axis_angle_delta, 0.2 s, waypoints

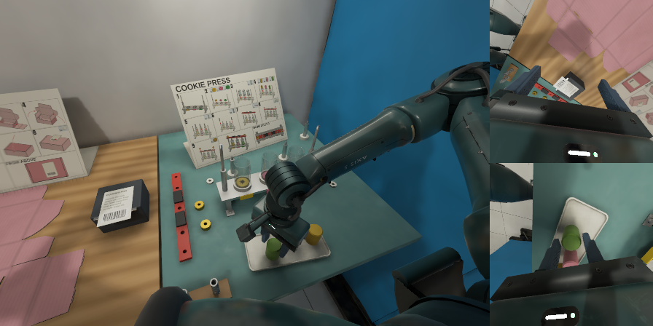R 302 -168 54, 0 0 -100, 88 47 0, 43. L 431 340 296, 0 0 -100, 88 48 0, 110. Base. Head -19 41. Camera 109 -27 512, 71 -24 -66, -33 -95 0

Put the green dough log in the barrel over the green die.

right position: 0.0 0.0 0.0; gripper: 3.7
left position: 0.0 0.1 0.0; rotation: -0.19 0.24 -0.95 0.3
base: 0.0 0.0 0.0
head: -0.2 0.0
